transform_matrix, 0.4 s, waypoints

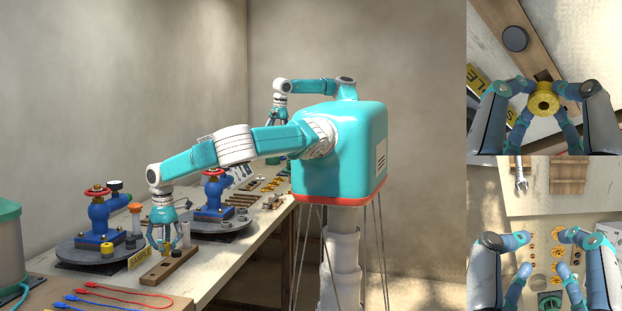R 386 -378 274, 14 0 -99, 75 -66 10, 46, tips 0 -30 123, 30 0 123, 0 30 123, -30 0 123. L 389 515 77, 0 0 -100, -94 -33 0, 29, tips 0 21 122, 22 0 122, 0 -22 122, -21 0 122. Base. Camera -400 1681 605, 43 -88 -19, -90 -43 -2
right matrix: 0.649 0.748 0.141 0.386 0.755 -0.656 0.004 -0.378 0.096 0.104 -0.990 0.274; gripper: 0.046; thumb: 0.000 -0.030 0.123; index: 0.030 0.000 0.123; middle: 0.000 0.030 0.123; ring: -0.030 0.000 0.123
left matrix: 0.332 -0.943 0.004 0.389 -0.943 -0.332 -0.002 0.515 0.003 -0.003 -1.000 0.077; gripper: 0.029; thumb: 0.000 0.021 0.122; index: 0.022 0.000 0.122; middle: 0.000 -0.022 0.122; ring: -0.021 0.000 0.122
base: 0.000 0.000 0.000

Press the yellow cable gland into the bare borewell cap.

right matrix: 0.649 0.748 0.141 0.385 0.755 -0.656 0.004 -0.378 0.096 0.104 -0.990 0.274
left matrix: 0.332 -0.943 0.005 0.389 -0.943 -0.332 -0.002 0.515 0.003 -0.004 -1.000 0.077; gripper: 0.014; thumb: 0.000 0.003 0.113; index: -0.005 0.000 0.107; middle: 0.000 0.005 0.107; ring: 0.003 0.000 0.109
base: 0.000 -0.001 0.027
